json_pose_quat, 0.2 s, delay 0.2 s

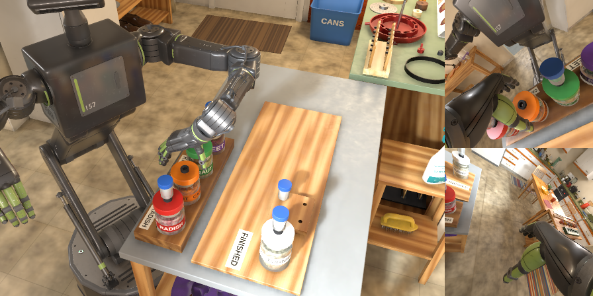R 359 -352 281, 0 0 -100, 100 0 0, 96, tips 15 -12 123, 21 106 124, 4 106 125, -13 107 122, -28 104 102. L 403 61 163, 0 0 -100, 88 48 0, 94, tips 15 7 124, 21 -101 125, 4 -101 125, -12 -99 122, -27 -98 105. Base. Camera 1112 -414 991, -56 48 -68, 65 76 0
{"right": {"position": [0.359, -0.352, 0.281], "rotation": [0.001, -0.707, -0.707, 0.000], "gripper": 0.096, "thumb": [0.015, -0.012, 0.123], "index": [0.021, 0.106, 0.124], "middle": [0.004, 0.106, 0.125], "ring": [-0.013, 0.107, 0.122], "little": [-0.028, 0.104, 0.102]}, "left": {"position": [0.403, 0.061, 0.163], "rotation": [0.003, 0.510, 0.860, 0.000], "gripper": 0.094, "thumb": [0.015, 0.007, 0.124], "index": [0.021, -0.101, 0.125], "middle": [0.004, -0.101, 0.125], "ring": [-0.012, -0.099, 0.122], "little": [-0.027, -0.098, 0.105]}, "base": [0.000, 0.000, 0.000]}

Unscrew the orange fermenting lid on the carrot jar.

{"right": {"position": [0.360, -0.352, 0.280]}, "left": {"position": [0.404, 0.062, 0.159], "rotation": [0.001, 0.510, 0.860, -0.001], "gripper": 0.095, "thumb": [0.015, 0.008, 0.124], "index": [0.021, -0.102, 0.125], "middle": [0.004, -0.102, 0.125], "ring": [-0.012, -0.102, 0.122], "little": [-0.028, -0.101, 0.104]}}
